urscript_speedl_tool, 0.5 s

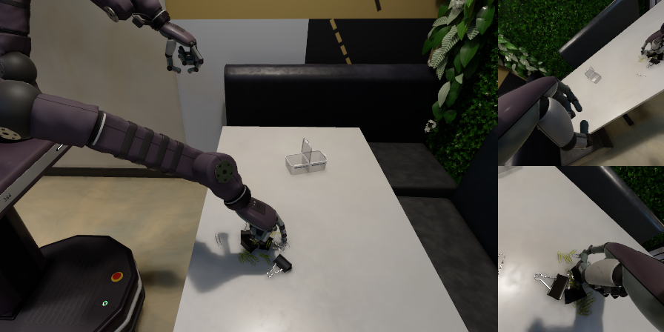R 9 614 543, -10 99 0, 99 10 -4, 0, tips 35 89 106, 30 119 140, 6 32 67, -9 29 61, -21 30 56. L -206 314 957, 0 100 0, -100 0 4, 8, tips 16 -25 121, 16 -60 123, 7 -35 80, -9 -32 70, -22 -32 63. Camera 634, -1 57 82, 100 1 0

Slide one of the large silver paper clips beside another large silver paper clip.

speedl(in_tool([-0.012, 0.018, 0.002, -0.04, 0.01, 0.00]), a=5) # right
rq_move(255) # right
set_thumb([0.000, 0.000, 0.000]) # right
set_index([-0.001, -0.003, 0.002]) # right
set_middle([0.000, 0.000, 0.000]) # right
set_ring([0.000, 0.000, 0.000]) # right
set_little([0.000, 0.000, 0.000]) # right
speedl(in_tool([0.000, 0.000, 0.000, 0.00, 0.00, 0.00]), a=5) # left
rq_move(238) # left
set_thumb([0.000, 0.000, 0.000]) # left
set_index([0.000, 0.000, 0.000]) # left
set_middle([0.000, 0.000, 0.000]) # left
set_ring([0.000, 0.000, 0.000]) # left
set_little([0.000, 0.000, 0.000]) # left
